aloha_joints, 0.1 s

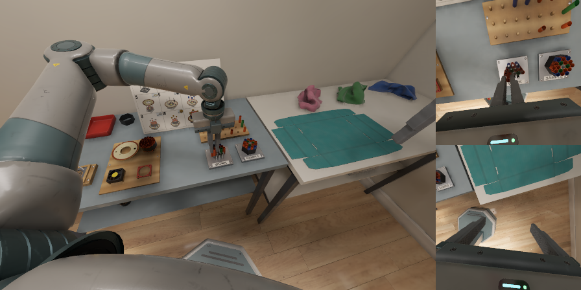R joints -9 126 18 115 125 -82 31, 447 -434 264, 0 0 -100, 0 -100 0, 128. L joints 99 31 -97 121 -84 84 -66, 487 97 73, 0 0 -100, 41 -91 0, 11. Torso joints 609. Base. Head 11 49. Camera 131 13 512, 64 12 -75, 19 -98 0
[1.735, 0.541, -1.688, 2.120, -1.468, 1.471, -1.154, 0.09, -0.155, 2.192, 0.321, 2.000, 2.182, -1.426, 0.535, 1.00, 0.609, 0.000, 0.000, 0.000, 0.189, 0.851]

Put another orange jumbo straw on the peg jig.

[1.729, 0.538, -1.709, 2.121, -1.483, 1.454, -1.152, 0.16, -0.156, 2.191, 0.320, 2.002, 2.180, -1.424, 0.536, 1.00, 0.611, 0.000, 0.000, 0.000, 0.188, 0.851]
